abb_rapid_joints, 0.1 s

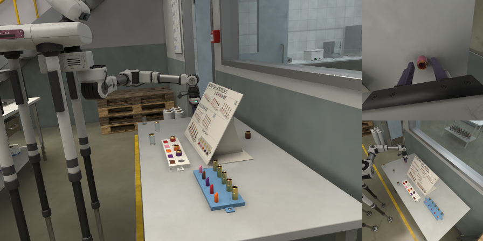R joints -66 92 96 87 88 84 159, 767 216 30, 0 0 -100, 0 100 0, 44. Torso joints 652. Base. Camera 436 -1405 459, 14 95 -26, 98 -17 -7
MoveAbsJ [-65.6,92.1,96.4,87.1,87.5,83.6,158.9], vmax, fine, tool0;
g_MoveTo 44.2;
Set_torso [652.2];
Set_base [0.0,0.0,0.0];

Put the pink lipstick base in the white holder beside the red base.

MoveAbsJ [-65.7,92.0,96.6,87.1,87.7,83.3,158.9], vmax, fine, tool0;
